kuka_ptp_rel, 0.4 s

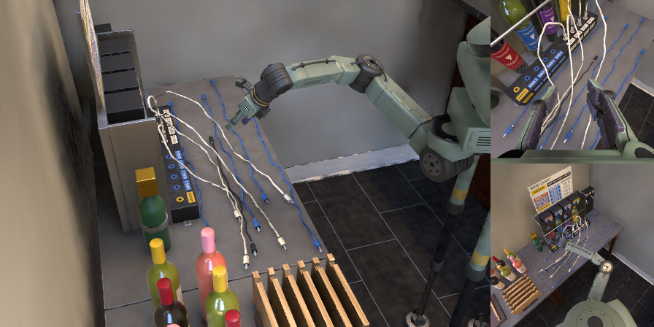R joints 54 109 -73 96 74 -95 -106, 837 -103 1030, 52 -32 -79, -54 -84 -1, 52. Torso joints 580. Base. Camera 651 1219 1924, 10 -78 -62, -99 -10 -3

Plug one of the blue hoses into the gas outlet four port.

PTP_REL {A1 -3.12, A2 -1.45, A3 -2.31, A4 -0.62, A5 15.41, A6 -7.82, A7 19.56}
